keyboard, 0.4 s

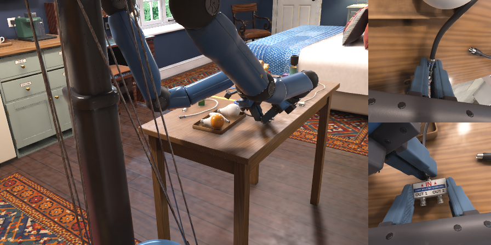R 317 526 1308, -51 77 39, 61 0 79, 54. L 283 534 1331, 42 89 21, 56 -43 71, 11. Base. Camera 559, -2 38 93, 100 5 0

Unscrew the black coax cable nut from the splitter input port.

R> x10 L> w2 k13 j10 x3
